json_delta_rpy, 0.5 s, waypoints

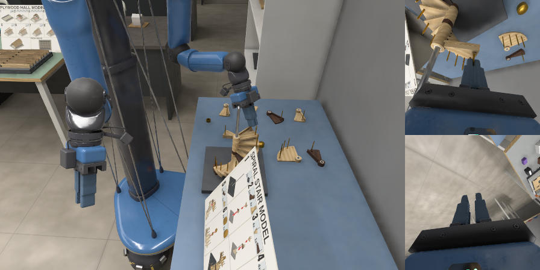R 396 -441 1058, 25 -43 -87, 96 -1 28, 16. L 444 165 941, 49 -9 -87, 17 98 0, 3. Base. Camera 841 -549 1544, -52 57 -64, 75 66 -2

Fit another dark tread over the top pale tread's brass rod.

{"right": {"position": {"x": 0.0, "y": 0.1, "z": 0.1}}, "left": {"position": {"x": 0.2, "y": 0.1, "z": 0.6}, "rotation": {"roll": 0.1, "pitch": 0.0, "yaw": -0.2}, "grip": 0.17}}
